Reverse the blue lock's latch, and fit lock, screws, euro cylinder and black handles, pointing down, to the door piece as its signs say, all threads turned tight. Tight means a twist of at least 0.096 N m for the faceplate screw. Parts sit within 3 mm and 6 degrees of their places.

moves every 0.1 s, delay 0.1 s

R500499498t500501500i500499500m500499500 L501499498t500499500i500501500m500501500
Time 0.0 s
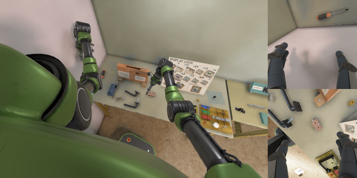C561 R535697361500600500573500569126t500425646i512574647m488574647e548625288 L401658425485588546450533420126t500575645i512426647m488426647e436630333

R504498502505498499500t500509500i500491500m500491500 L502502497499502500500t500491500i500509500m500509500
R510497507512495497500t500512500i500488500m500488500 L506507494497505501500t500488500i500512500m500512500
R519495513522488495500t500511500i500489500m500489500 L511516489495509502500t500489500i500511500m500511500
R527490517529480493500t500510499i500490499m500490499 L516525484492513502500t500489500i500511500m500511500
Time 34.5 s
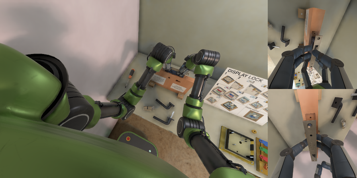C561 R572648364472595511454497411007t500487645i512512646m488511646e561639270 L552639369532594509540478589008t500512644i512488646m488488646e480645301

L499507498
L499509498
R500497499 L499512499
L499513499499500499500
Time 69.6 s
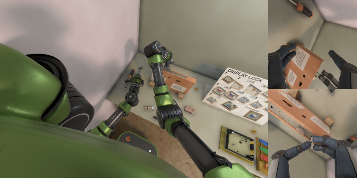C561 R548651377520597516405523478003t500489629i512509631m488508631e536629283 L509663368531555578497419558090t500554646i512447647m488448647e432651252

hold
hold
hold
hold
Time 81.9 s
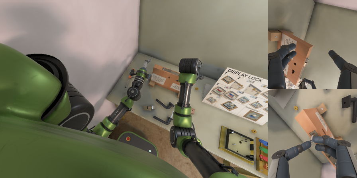C561 R583649359515595526417527451005t500489629i512509631m488513631e552645262 L521648372547542578499413549090t500554646i512447647m488448647e437653257

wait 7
R500500498
hold
hold
hold
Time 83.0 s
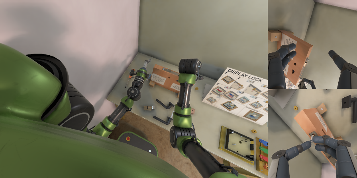C561 R583649359515595526417527451005t500489629i512509631m488513631e552645262 L521648372547542578499413549090t500554646i512447647m488448647e437653257

R499501498502500498500
R498503497503501497500
hold
R498503498502500498500
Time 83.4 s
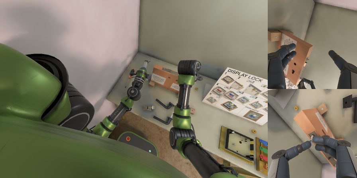C561 R582650359517594528418529452005t500489629i512509631m488513631e551646260 L521648372547542578499413549090t500554646i512447647m488448647e437653257

R499502499501500499500
R499502498
hold
hold
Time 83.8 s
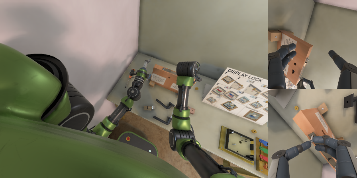C561 R582651358518594529418530452005t500489629i512509631m488513631e551646259 L521648372547542578499413549090t500554646i512447647m488448647e437653257

R499500498
R499500498
hold
hold
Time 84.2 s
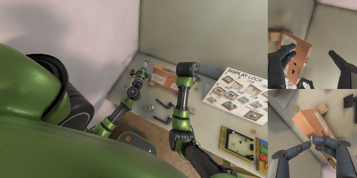C561 R582651358518594529418530452005t500489629i512509631m488513631e551646259 L521648372547542578499413549090t500554646i512447647m488448647e437653257

hold
hold
hold
R500500499495500502500
R500500501491500504500
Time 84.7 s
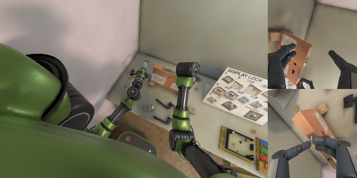C561 R582651358518594528418530452005t500489629i512509631m488513631e551646259 L521648372547542578499413549090t500554646i512447647m488448647e437653257

R501499502488500505500
R501499503487500506500
R502499502487500506500
R502499502487500506500
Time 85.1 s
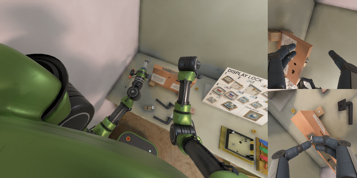C561 R582652359512598515416518448005t500489629i512509631m488513631e553642267 L521648372547542578499413549090t500554646i512447647m488448647e437653257

R502499502488500506500
R501499502489500506500
R501500501
R501501500496500502500
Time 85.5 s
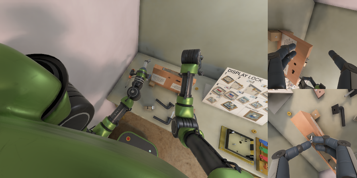C561 R582652359506600502415506447005t500489629i512509631m488513631e555638273 L521648372547542578499413549090t500554646i512447647m488448647e437653257

hold
R500501499
hold
hold
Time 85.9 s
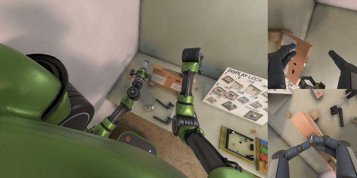C561 R583652359505600501415505447005t500489629i512509631m488513631e555637274 L521648372547542578499413549090t500554646i512447647m488448647e437653257

hold
hold
hold
R500503498
R500507498
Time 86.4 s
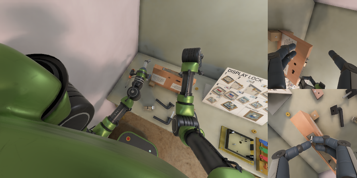C561 R583652360505600501415505447005t500489629i512509631m488513631e555637274 L521648372547542578499413549090t500554646i512447647m488448647e437653257

R500507499
R500504499
hold
hold
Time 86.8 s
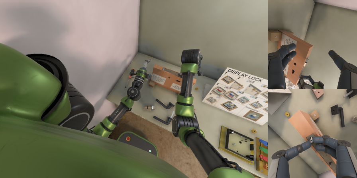C561 R583654359505600501415505447005t500489629i512509631m488513631e555638273 L521648372547542578499413549090t500554646i512447647m488448647e437653257

hold
hold
hold
Rt500499500i500501500m500501500
Rt500497500i500503500m500503500
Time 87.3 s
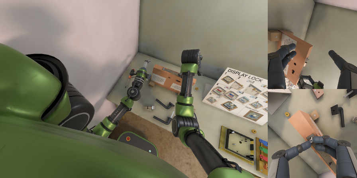C561 R583654359505600501415505447005t500489629i512509631m488513631e555638273 L521648372547542578499413549090t500554646i512447647m488448647e437653257

Rt500496500i500504500m500504500
Rt500495500i500506500m500504500
Rm500501500
hold
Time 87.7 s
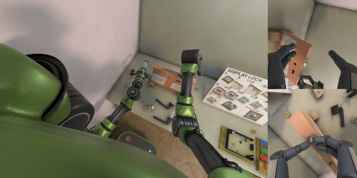C561 R583654359505600501415505447014t500484629i512514631m488517631e555638273 L521648372547542578499413549090t500554646i512447647m488448647e437653257

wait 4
R500498499
R500493499
R500487499
R500482499
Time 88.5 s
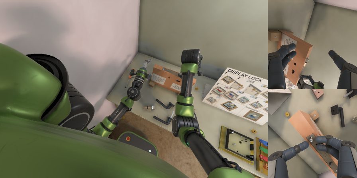C561 R583653359505600501415505447016t500483629i512516631m488517630e555638273 L521648372547542578499413549090t500554646i512447647m488448647e437653257

R500482499
R500486499
hold
hold
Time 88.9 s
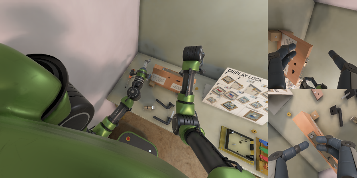C561 R583649359505600501415505447016t500483629i512516631m488517630e555636275 L521648372547542578499413549090t500554646i512447647m488448647e437653257

hold
hold
Rt500499500
Rt500493507i500507506m500507506
Rt500475516i500524515m500524515
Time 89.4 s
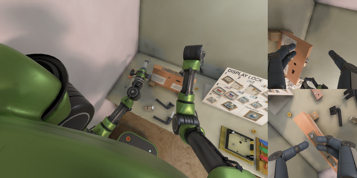C561 R583648359505600501415505447019t500481631i512517632m488518632e555636275 L521648372547542578499413549090t500554646i512447647m488448647e437653257

Rt500455517i500544517m500544517
Rt500454509i500549509m500549509
hold
Rt500483498i500517498m500517498
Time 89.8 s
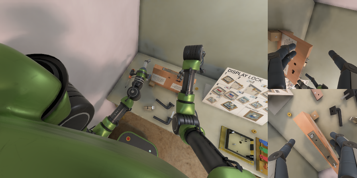C561 R583648359505600501415505447118t500432647i512568648m488568648e555636275 L521648372547542578499413549090t500554646i512447647m488448647e437653257

hold
Rt500496499i500502499
Rt500503500i500496500m500496500 L500499499500500499500t500496500i500504500m500503500
R501500497501501501500t500512500i500489500m500488500 L498501501497499495500t500489500i500512500m500511500
R503500496503502502500i500489500 L497503503494496490500t500489500
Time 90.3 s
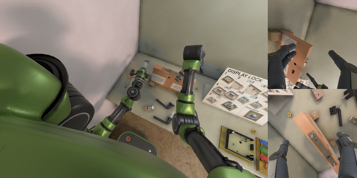C561 R583648359505600501415505447126t500427646i512571647m488571647e555636275 L521648372547542578498413549087t500552646i512449647m488449647e437653257

R505500494504503504500t500510499i500490499m500490499 L494505507488493481500t500489500i500512500m500511500
R507500494505504505500t500510499i500490499m500490499 L492508510483489473500t500488500i500512500m500512500
R509501492506505506500t500500499i500501500m500500499 L489510512479486466500t500488500i500512500m500512500
R510501491508506507500t500501500i500499500m500499500 L488512514477483462500t500497499i500503499m500503499
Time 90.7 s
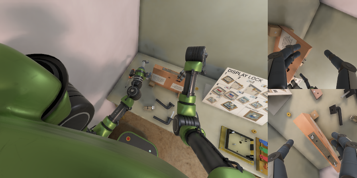C561 R584648358501600505413504450098t500442646i512557647m488557647e557638273 L519650375550542576476423559057t500538646i512464647m488463647e439654259

R512501490509507509500t500501500m500499500 L487513514477481460500t500486497i500511498m500511498
R512501489510507510500i500497500 L487514515477480459500t500497500i500502500m500502500
R513501488510508511500i500498500 L488514515477479459500t500486497i500510498m500511498
R513501487509508512500t500503500i500497500m500497500 L488515515478478460500t500501501i500499501m500500501
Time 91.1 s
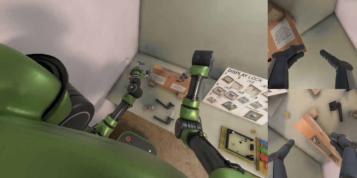C561 R587649356493599515410500457097t500442645i512557647m488556646e560641268 L515654380553539575437459566040t500528645i512472646m488471646e442654261

R513501486509508512500t500501500i500499500m500498500 L489515515478477460500t500503501
R512500486508507513500t500501500 L489515515479475461500
R510501486508507513500t500501500i500499500m500498500 L489515515479474461500
R509500486507508514500 L490515515480472462500
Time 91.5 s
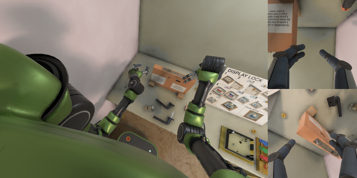C561 R591649352481595526407491464094t500444645i512556647m488554646e563643262 L512659385550535579414508551041t500529645i512471647m488472647e446655266

R508501486506508514500 L490515514480471463500
R506500486506508514500t500502500m500499500 L491515514480470464500
R504500487505508515500i500499500 L491516514481469464500
R502500487504508515500i500498500 L491516514481467465500
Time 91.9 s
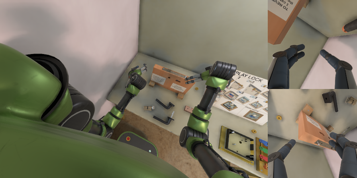C561 R593650348470589535406480471091t500445645i512555647m488553646e565645257 L509664390538535585416552516042t500530645i512471647m488472647e452655273

R501500487503508515500 L491516514481466467500
R500500487502508515500 L491516514480465468500
R499500487501507516500 L492516513480463470500
R498500487500507516500 L492516513480462471500
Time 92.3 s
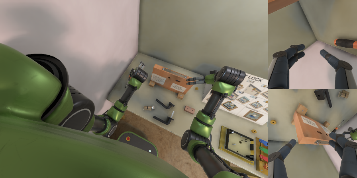C561 R593650344459581541409465479090t500446645i512553647m488553646e567646254 L505670395520543588442578475042t500530645i512471647m488472647e458654283

R497499488500507516500 L492516512481461473500
R497499487500507516500 L492516512481460475500
R496499487500506516500 L492515511480459477500
R495500486500506516500 L492515511480458479500
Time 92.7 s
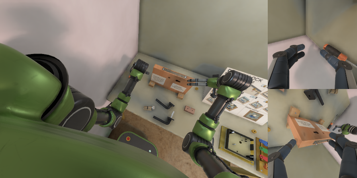C561 R592649341449573545415449485090t500446645i512553647m488553646e568647251 L503676399498559581485580442042t500530645i512471647m488472647e464651294

R493500486500504516500 L493514510479457481500
R492499486500503517500 L493513510479456483500
R491498487502501516500 L493512509479455485500
R490498488503499516500 L494511508478455487500
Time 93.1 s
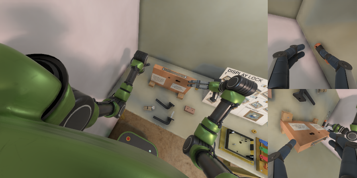C561 R590649337439563548425435489090t500446645i512553647m488553646e568648247 L500681402478578559532563429042t500530645i512471647m488472647e469645309

R489498489504497514500 L493510507478455490500
R490498490505496513500 L494509507477455492500
R491497492505496510500 L494508506478456495500
R492498493505496508500 L494506505479459497500
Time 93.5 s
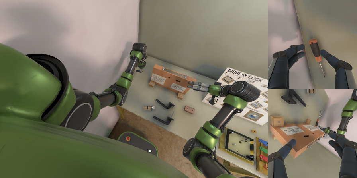C561 R586648334429550549436425484090t500446645i512553647m488553646e568649244 L498685404466591524571541442042t500530645i512471647m488472647e471636324

R493498494504496507500 L496504503483466499500
R494498495504497505500 L496502502487475500500
L498500500493485500500
R498499497502499502500
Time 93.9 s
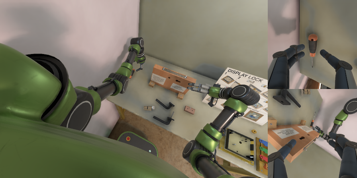C561 R584648332423543548442421478090t500446645i512553647m488553646e567650242 L497687405464593493588532464042t500530645i512471647m488471647e472628333

L499499499499497500500
hold
hold
hold
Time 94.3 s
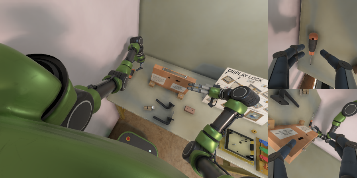C561 R584648332423541548444421477090t500446645i512553647m488553646e567650242 L497687405464593490590531468042t500530645i512471647m488471647e472627334

hold
L496508498
R499499499 L493518498
L490526497500499500500
L489527497
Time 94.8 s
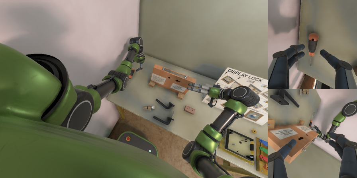C561 R584648332423541548444421477090t500446645i512553647m488553646e567650242 L495690405464593490589531468042t500530645i512471647m488471647e471627334

L489526496
L491522496
L493515497
hold
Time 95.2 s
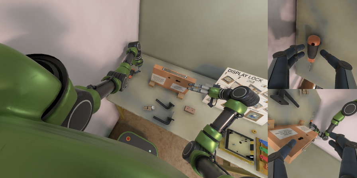C561 R584648332423541548444421477090t500446645i512553647m488553646e567650242 L492699404464593490590531469042t500530645i512471647m488471647e470628333

hold
hold
L499502499500500500500
hold
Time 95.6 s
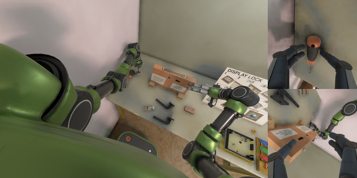C561 R584648332423541548444421477090t500446645i512553647m488553646e567650242 L492700404465593490590530468041t500529645i512471647m488471647e470628334

Lt500497501i500504500m500505500
Lt500496501i500505500
Lt500496500i500505500m500505500
Lt500495500i500505500m500505500
Lt500495500i500505500m500505500
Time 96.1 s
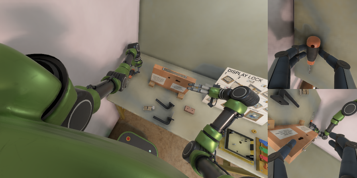C561 R584648332423541548444421477090t500446645i512553647m488553646e567650242 L492700404465593490590530468031t500524645i512476647m488477647e470628334

Lt500501500i500505500m500501500
Lt500495498i500504498m500505498
Lt500483493i500513495m500515495
Lt500471487i500521492m500523491
Lt500469485i500524491m500525490
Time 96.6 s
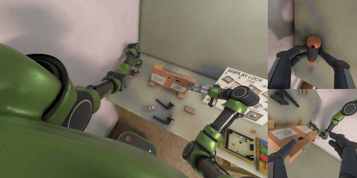C561 R584648332423541548444421477090t500446645i512553647m488553646e567650242 L492700404465593490590531468027t500522644i512479646m488479646e470628334

hold
Lt500471486i500524490
L499500499
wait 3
L502490497
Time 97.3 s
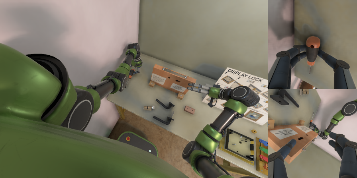C561 R584648332423541548444421477090t500446645i512553647m488553646e567650242 L492700404465593490590531468026t500521644i512479646m488478646e470628334

L504479496
L507467495502500500500
L509458494505500501500
L515449491513499504500
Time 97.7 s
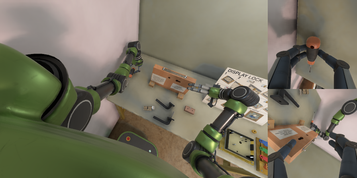C561 R584648332423541548444421477090t500446645i512553647m488553646e567650242 L494692403465593492590531469025t500521644i512479646m488479646e470631331

L521441487523499507500
L529434483531497508500
L535428480536496507500
L539425478537495504500
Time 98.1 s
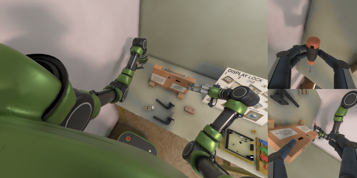C561 R584648332423541548444421477090t500446645i512553647m488553646e567650242 L502673400458589518588545482025t500521644i512479646m488479646e473639318

L541424477538495502500
L542425477537496499500
L543427476536496498500
L544428475534497496500
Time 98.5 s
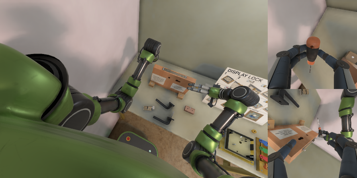C561 R584648332423541548444421477090t500446645i512553647m488553646e567650242 L515649394457575550588547506025t500521644i512479646m488479646e478644307

L545430474534498494500
L546430473533499493500
L546432473533500492500
L547433472534500490500
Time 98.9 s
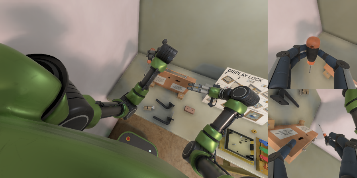C561 R584648332423541548444421477090t500446645i512553647m488553646e567650242 L530626386460556573591535523025t500521644i512479646m488479646e484644299

L548436471534499487500
L547446470532498484500t500472487m500526489
L544459472528497482500
L532482479520498486500
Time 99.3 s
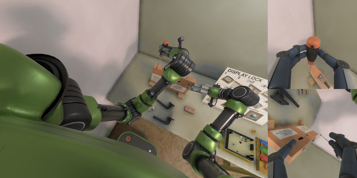C561 R584648332423541548444421477090t500446645i512553647m488553646e567650242 L545608377466533588594510533025t500521644i512479646m488479646e489644292

L518502488
L507511495
hold
L499504499
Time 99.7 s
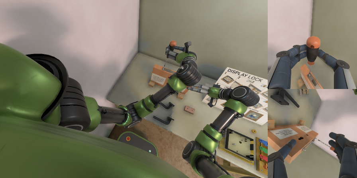C561 R584648332423541548444421477090t500446645i512553647m488553646e567650242 L550609374467527590594500534025t500521644i512479646m488479646e488645289

hold
hold
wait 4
L498499500
L497499500
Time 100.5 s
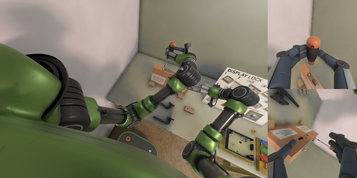C561 R584648332423541548444421477090t500446645i512553647m488553646e567650242 L550609374467527591594500534025t500521644i512479646m488479646e488645289

hold
hold
hold
L499502500499499500500
L499504500498499500500
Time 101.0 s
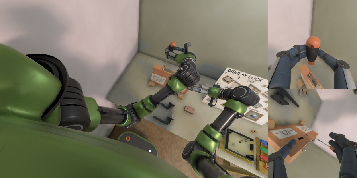C561 R584648332423541548444421477090t500446645i512553647m488553646e567650242 L549609375467527591594500534025t500521644i512479646m488479646e488645289

L499508500
L499509500499502500500
L497509499499514500500
L494505499500527500500
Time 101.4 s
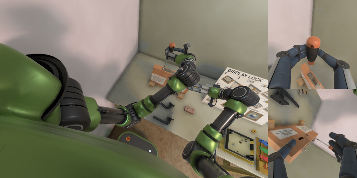C561 R584648332423541548444421477090t500446645i512553647m488553646e567650242 L550612375468529590594501533025t500521644i512479646m488479646e486646288

L491504499500538500500
L490504499500544500500
L490504500500546500500
L491504501500546500500
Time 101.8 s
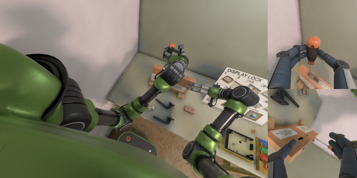C561 R584648332423541548444421477090t500446645i512553647m488553646e567650243 L549612376505529596600501495025t500521644i512479646m488479646e471652287

L492503501500546500500
L493503502500547500500
L493503503500551500500
L493503504500555500500
